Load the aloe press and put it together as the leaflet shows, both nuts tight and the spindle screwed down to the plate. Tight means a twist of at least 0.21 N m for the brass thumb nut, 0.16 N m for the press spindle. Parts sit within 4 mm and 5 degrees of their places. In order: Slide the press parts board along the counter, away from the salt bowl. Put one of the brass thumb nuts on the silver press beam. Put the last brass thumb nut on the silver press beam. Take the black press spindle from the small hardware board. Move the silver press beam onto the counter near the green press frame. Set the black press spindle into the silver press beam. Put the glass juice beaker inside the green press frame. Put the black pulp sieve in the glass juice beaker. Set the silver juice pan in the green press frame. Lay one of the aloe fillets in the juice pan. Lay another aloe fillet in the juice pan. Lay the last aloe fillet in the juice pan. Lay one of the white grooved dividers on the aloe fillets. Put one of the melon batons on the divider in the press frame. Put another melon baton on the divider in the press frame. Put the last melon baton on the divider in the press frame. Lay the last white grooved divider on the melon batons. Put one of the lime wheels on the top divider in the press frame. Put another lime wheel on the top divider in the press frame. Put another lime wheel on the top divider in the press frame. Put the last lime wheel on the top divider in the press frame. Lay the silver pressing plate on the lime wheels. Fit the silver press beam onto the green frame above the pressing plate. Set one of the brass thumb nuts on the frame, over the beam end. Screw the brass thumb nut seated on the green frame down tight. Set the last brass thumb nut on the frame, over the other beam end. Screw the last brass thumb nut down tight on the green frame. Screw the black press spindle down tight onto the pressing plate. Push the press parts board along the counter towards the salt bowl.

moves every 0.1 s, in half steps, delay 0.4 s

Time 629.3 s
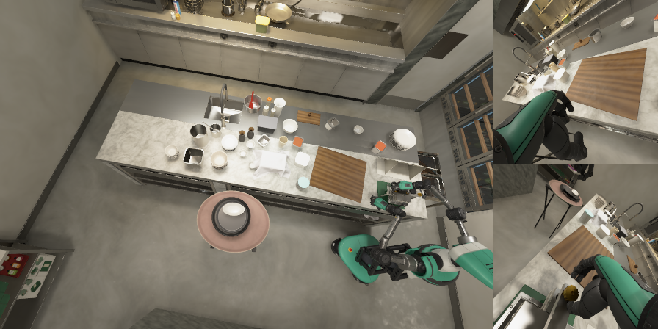C568 R851921368500600500401500516041t508516624i524572625m506572625r490540566l479539560e936892313 L777897333500600500550500414027t516482606i517424607m506457574r490460566l479461559e753877239

R525502563
R509502573m499492499
R495502564i499495499m499492498
R476500534i498492499m500498499
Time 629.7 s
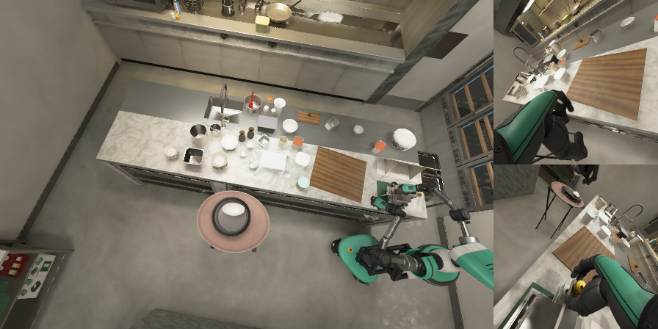C568 R856921363499600500401499516036t516522625i524572625m507576626r490540566l479539560e944893313 L776897332500600500550500414027t516482606i517424607m506457574r490460566l479461559e753877239

R463498502i500498500m500501500
R461498469
R469498446i500501500
R489498435e549510500
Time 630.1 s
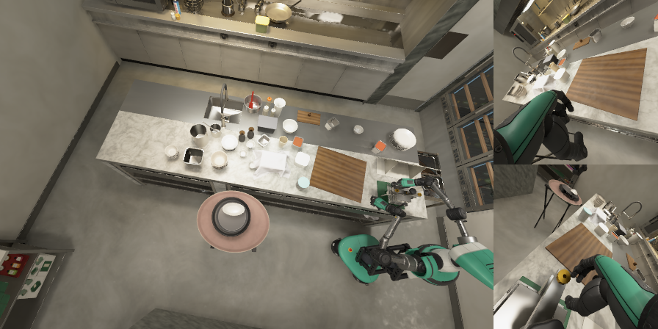C568 R856922376500600498401500516034t515522624i524572625m506570625r490540566l479539560e935891313 L777897333500600500550500414027t516482606i517424607m506457574r490460566l479461559e753877239

R506500434e559506498
R521498451t509507500e553506497
R532498477
R536498515t501501500
